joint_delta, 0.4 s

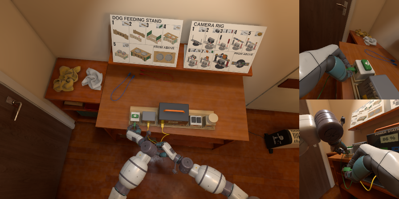R joints 82 55 -65 101 1 -10 112, 847 -150 778, 35 75 -56, 90 -10 43, 4, tips 22 39 153, 24 72 155, 9 56 79. L joints 103 5 -69 64 7 -83 142, 1038 -69 808, 68 -28 -67, -33 -94 6, 0, tips 21 -46 152, 24 -73 154, 9 -56 78. Torso joints 291. Base. Camera 677 -56 2181, 36 -12 -93, -31 -95 1

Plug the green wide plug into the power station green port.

R500499500498500501500496t502511497i502489496m500499501 L503476525460514494519500t507479492i504522491m500500500 B500500500
